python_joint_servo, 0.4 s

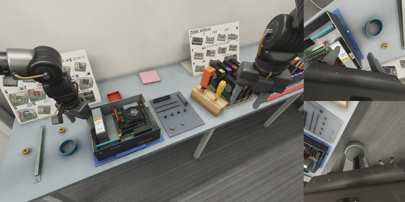R joints 134 44 -121 125 -74 26 10, 430 -309 307, 0 0 -100, -41 -91 0, 56. L joints 103 36 -116 107 -69 4 -41, 504 269 130, 1 0 -100, 35 94 0, 84. Torso joints 778. Base. Head -3 47. Camera 130 -4 648, 68 -4 -73, -5 -100 0
right.servo_j([2.342, 0.770, -2.104, 2.182, -1.296, 0.455, 0.177])
right.gripper.move(0.056)
left.servo_j([1.790, 0.627, -2.022, 1.874, -1.208, 0.071, -0.712])
left.gripper.move(0.084)
torso.move(0.778)
base.move(0.000, 0.000, 0.000)
head.move(-0.051, 0.819)

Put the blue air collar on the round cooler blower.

right.servo_j([2.344, 0.768, -2.104, 2.180, -1.297, 0.457, 0.176])
left.servo_j([1.767, 0.843, -2.124, 1.963, -1.142, -0.029, -0.929])
torso.move(0.777)
head.move(-0.049, 0.821)
